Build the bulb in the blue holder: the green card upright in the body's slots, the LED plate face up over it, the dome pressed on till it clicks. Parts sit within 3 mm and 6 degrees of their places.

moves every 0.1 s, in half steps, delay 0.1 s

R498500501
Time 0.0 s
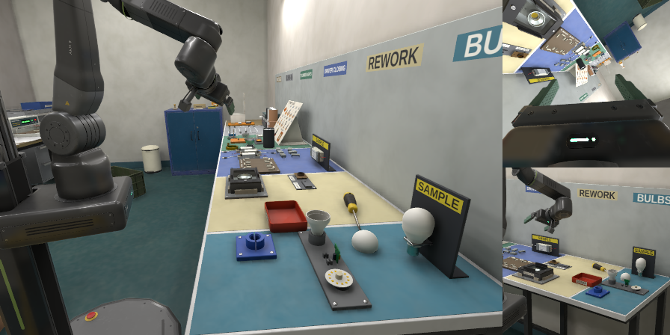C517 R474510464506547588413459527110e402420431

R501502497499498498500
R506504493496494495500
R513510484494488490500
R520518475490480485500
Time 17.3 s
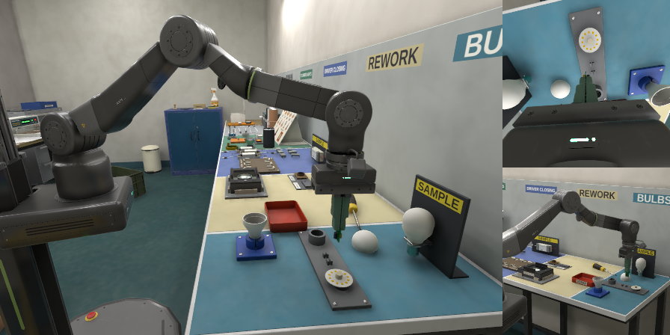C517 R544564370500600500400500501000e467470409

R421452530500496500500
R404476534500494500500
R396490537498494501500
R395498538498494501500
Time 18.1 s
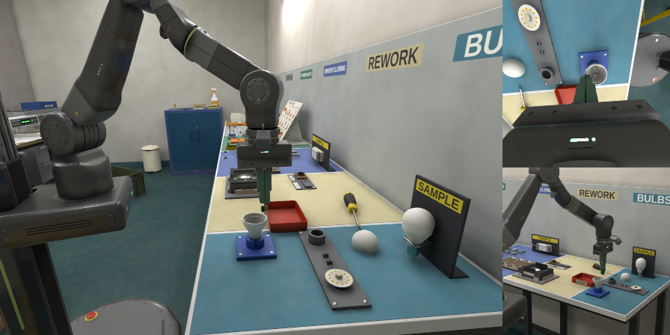C517 R505560383501600499400501495000e443441417

R480538508
R493524503
R498510501
hold
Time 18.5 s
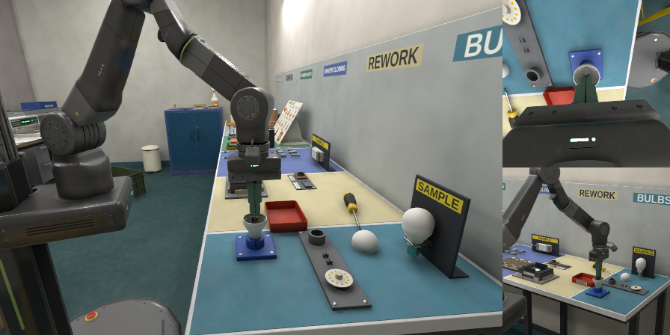C517 R503566384500600500400500494000e445443417

hold
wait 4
R496502501
R496506501499498498500
R496508501
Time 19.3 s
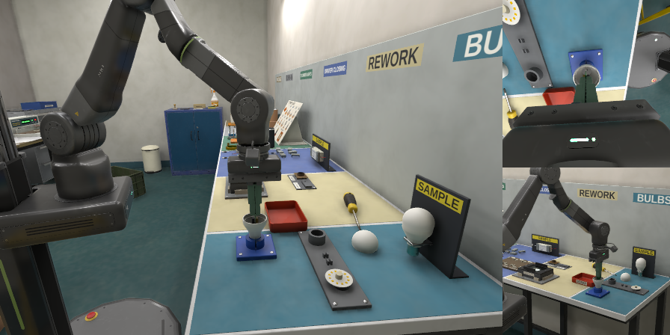C517 R503567384501600499400501493000e445443417

R496508501
R496510501
R496510501
R498510501
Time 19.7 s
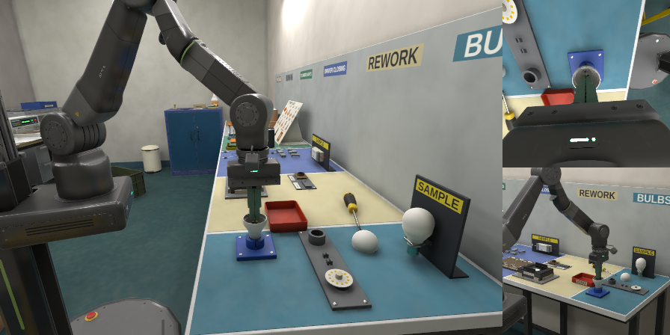C517 R503570384501600499400501493000e446444416

R498510501
R498510501
R496510501
R497510503500500500500
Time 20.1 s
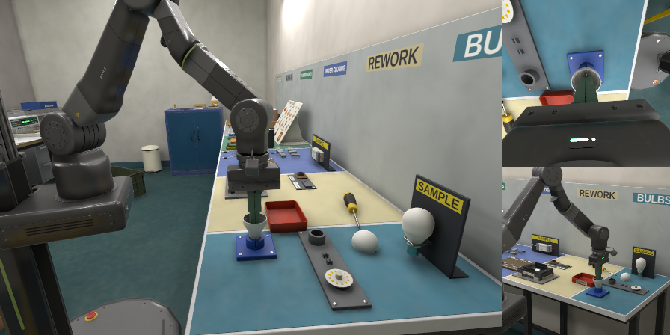C517 R503572384501600499400501493000e448445416

R499510503
R498508501
R498504501
hold
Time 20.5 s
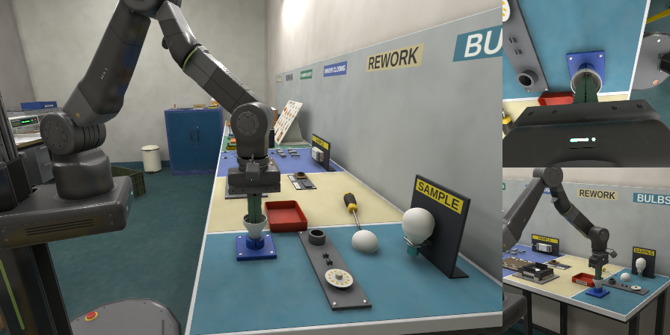C517 R503573384501600500400501493000e449446416

hold
R498498501
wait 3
R498498501500500500510
R498498501500500500508
hold
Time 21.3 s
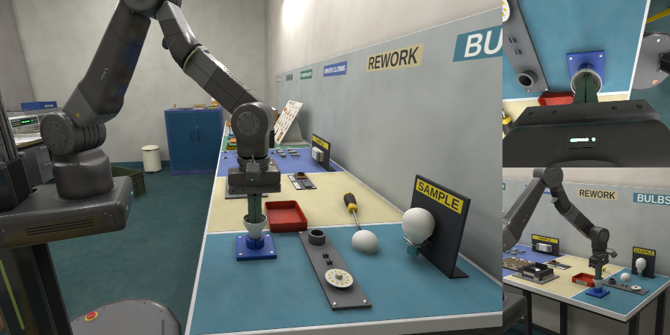C517 R503573384500600500400500493000e449446416

hold
hold
hold
R496494501
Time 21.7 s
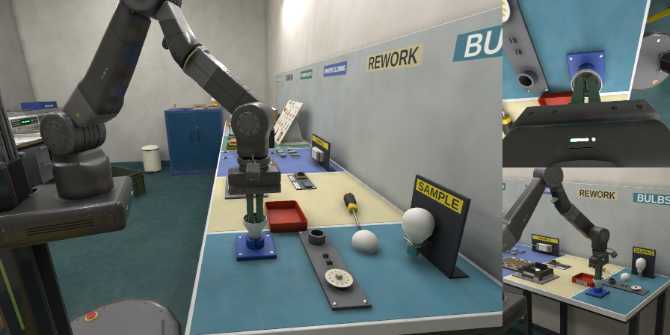C517 R503573384500600500400500493006e449446416

R496482501
R498468501
R501452497499496498500
R510450492497490497526
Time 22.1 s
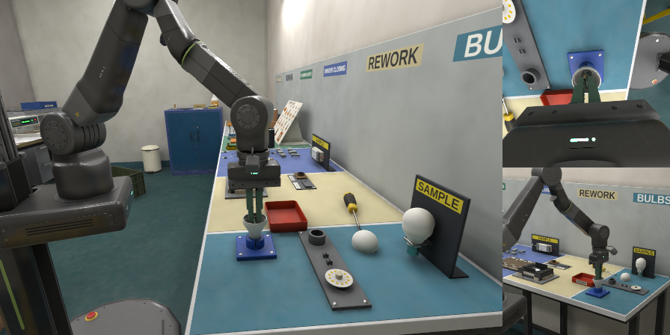C517 R503567384501600500400501492006e445443417

R524468480494482496500
R537488470491474495500
R545500462491468493500
R546504460491464493500
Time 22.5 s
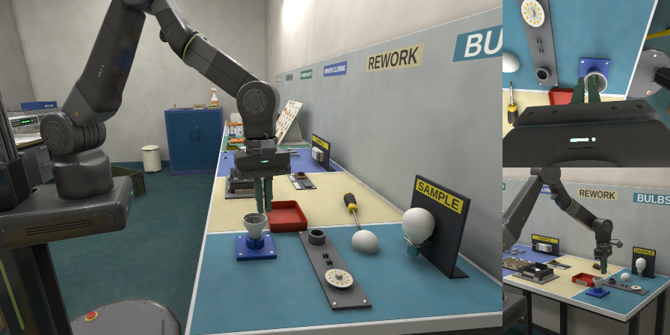C517 R511563378505600495404504474028e446444415

R546504460489464494500
R548504459488464492500
R549504461488464492500
R549506461488464492500
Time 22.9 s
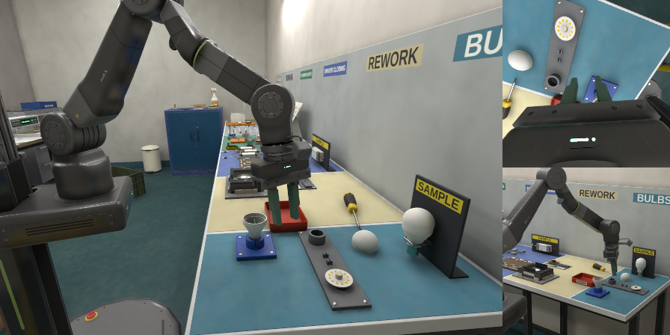C517 R522565369512599489415505448032e451450412

R549506461490464491500
R547508462490464491500
R544512465488464492500
R543518468488464492500
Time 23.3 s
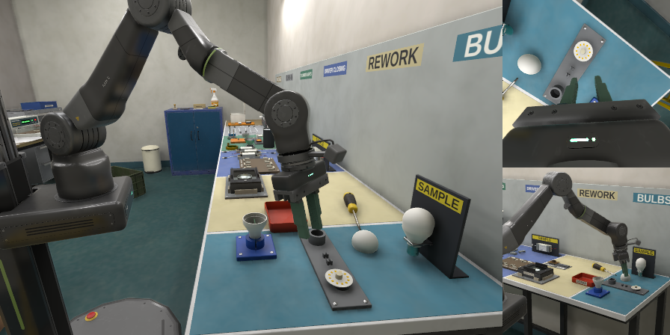C517 R533567360522597486433504426032e456456408

R539526469490466491500
R534532471491468493500
R526532479491472495500
R519526488493480494500
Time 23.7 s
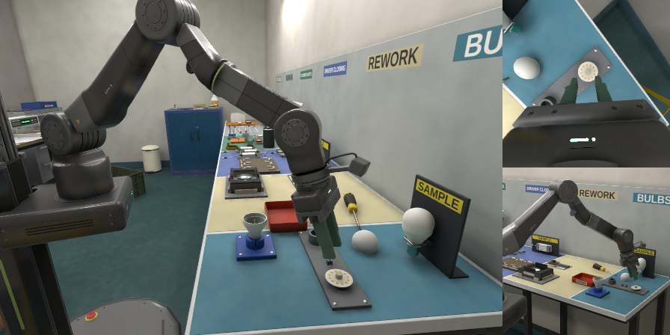C517 R541574354529594486452501412032e461464403

R512516493496488495500
R505508496497492497500
R499502498
hold
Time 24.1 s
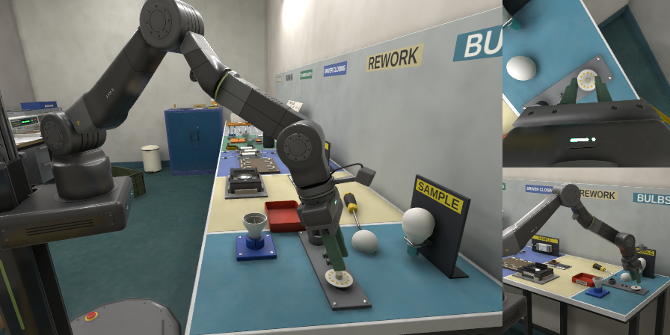C517 R543577353532593485459500409032e462466402

R498498501
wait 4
R498504501
R498512501
R497522499
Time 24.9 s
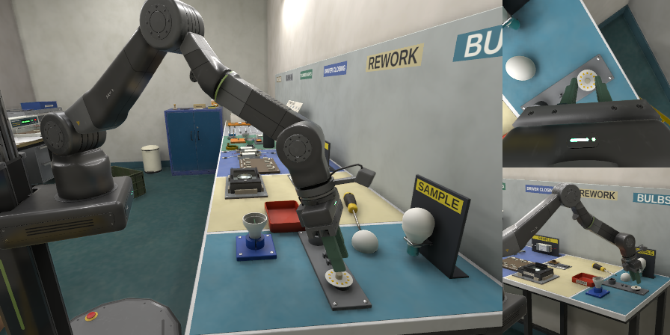C517 R543578353532593485458500409032e462467402

R499524498
R499518498
R498512501
hold
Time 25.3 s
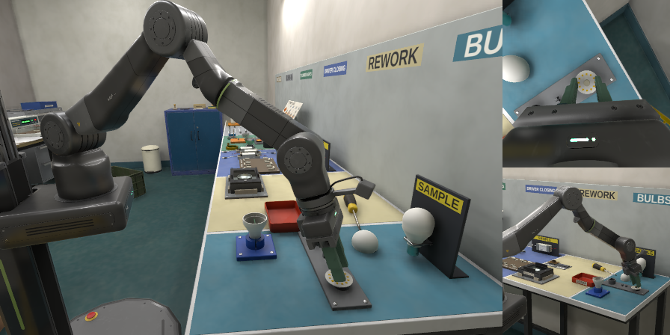C517 R543583352532593485458500409032e464470401

hold
R498496501500500500477
hold
hold
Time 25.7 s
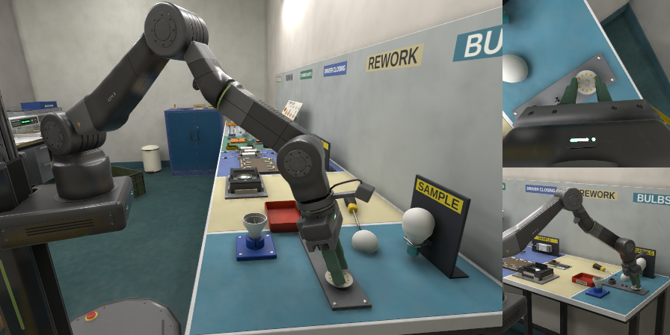C517 R543583352532594486458500409030e464470401

hold
R498496501500500500496
R498484501
R496466501
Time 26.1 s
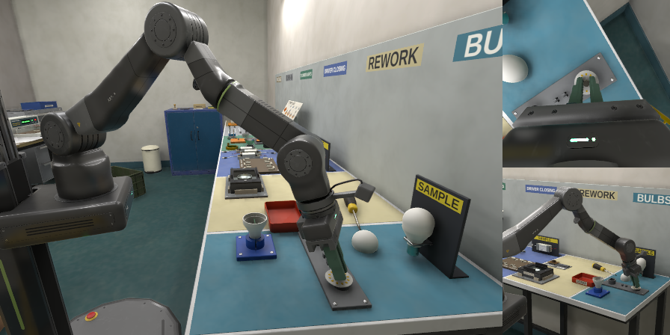C517 R543583352532594486458500409011e464469401

R494436502
R491414506
R476412520
R455428538
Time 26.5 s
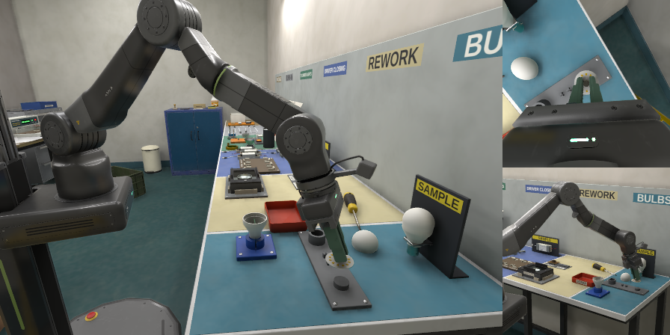C517 R542569353532593486458500409011e457459404

R435454552500498500500
R422478564
R415492569
R414496569
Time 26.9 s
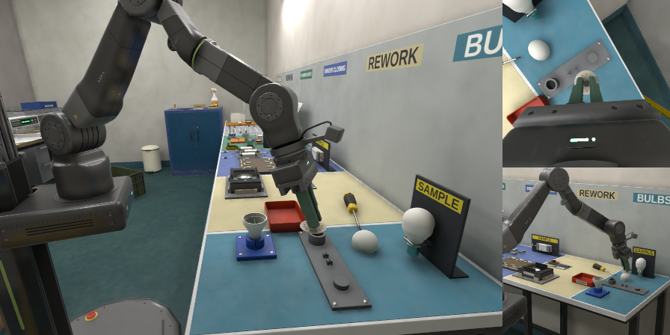C517 R527560365533593486459500409011e446445412

R417498568500498500500
R420500564
R431504554
R446508541
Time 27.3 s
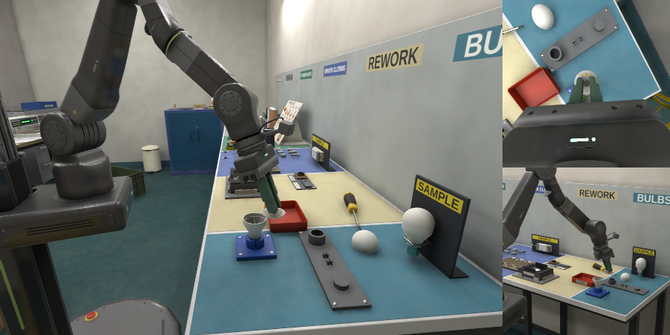C517 R510561379533593486460500408011e437436419

R467512526
R483512516
hold
R496502501
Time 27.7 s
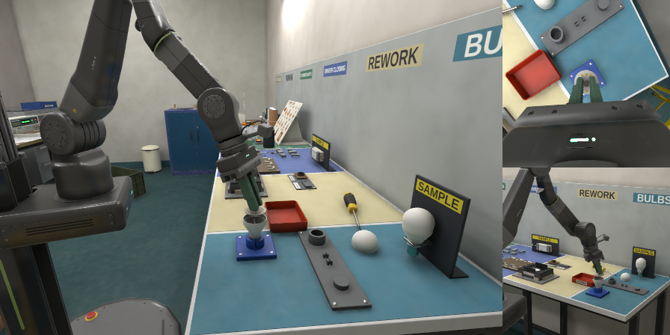C517 R504563384533593486460500408011e436435421

R498500501
hold
hold
hold
hold
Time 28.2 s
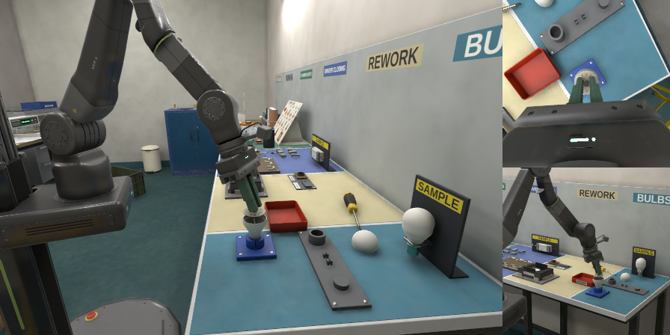C517 R504563384533593486460500408011e436435420

R498500501
R498504501
R498508501
R499510503
R499510503500498500500
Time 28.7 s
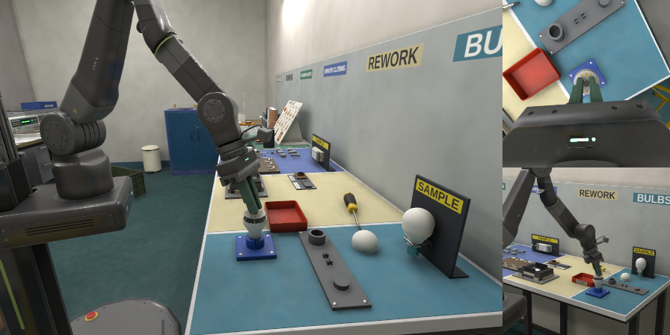C517 R504565384533593486460500408011e437436420

R498510501
R498510501
R498510501
R498510501
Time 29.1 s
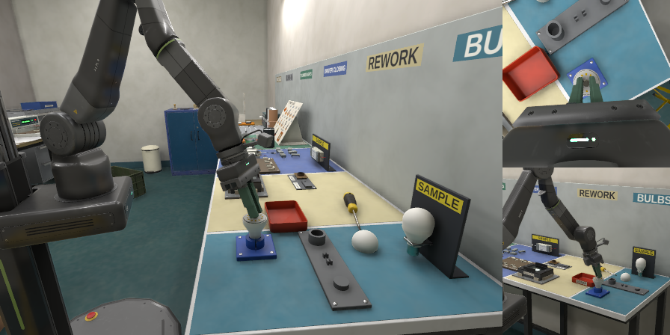C517 R504568384533593486461500408011e439438420

R496510501
R496506501
hold
hold
R498500501500500500510
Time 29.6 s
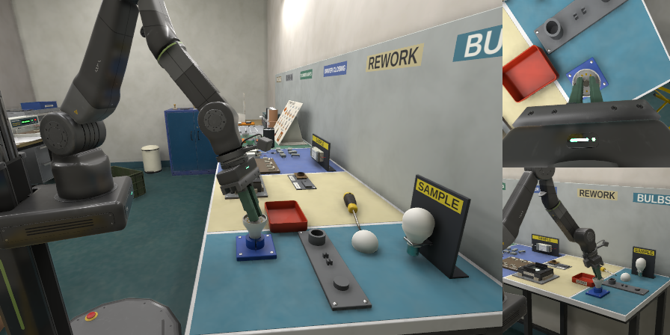C517 R504569384533593486461500408011e440438419

R498500501500500500509
hold
hold
hold
hold
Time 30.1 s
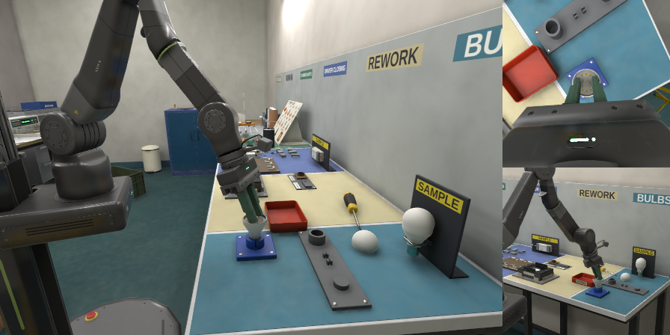C517 R504570384533593486461500408020e440439419

R498492501
R498480501
R507468501
R524462501
R550472501500498500540
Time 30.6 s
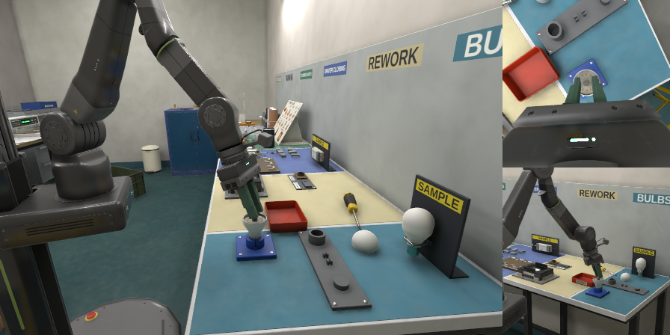C517 R505565384533593486461500408020e438436420

R576488502500494500540
R593500501500494500540
R598504502500494500540
R597506500500494500540
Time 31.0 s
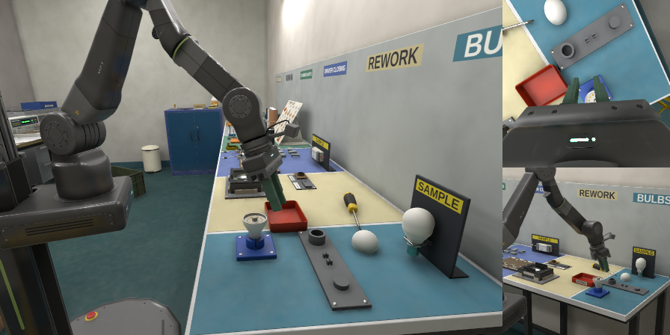C517 R523563384533594488464500407048e447443420

R597508500499494498523
R598510502499494498500
R596512502499492498500
R592518499499492498500
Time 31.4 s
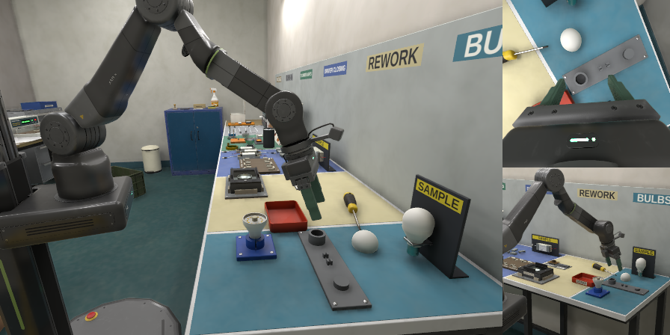C517 R545565384533594489469500405082e459456420

R586522500499494498500
R574524501500496500500
R558524500500496500500
R539520501501496497500
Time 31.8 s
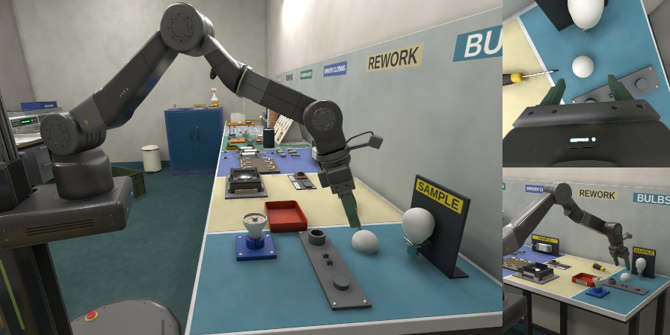C517 R563571384533594490473500404082e469471419

R522514502
R509506501499498498500
R503502501
hold
